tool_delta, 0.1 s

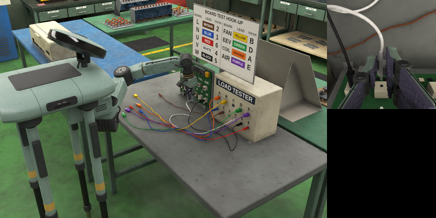R 152 960 1852, 16 98 10, -55 0 84, 12. Base. Camera 1900, -1 49 87, 100 2 0

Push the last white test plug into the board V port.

R499500500500499501488
